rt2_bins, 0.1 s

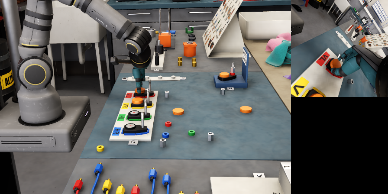R 372 99 32, 0 0 -100, 0 100 0, 18, tips 13 18 104, 12 60 106, 6 38 53. Base. Camera 504 -1091 469, -9 93 -37, 100 8 -4

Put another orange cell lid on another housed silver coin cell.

0 128 128 128 128 128 128 195 128 128 128 128 128 128 128 128 128 128 128 128
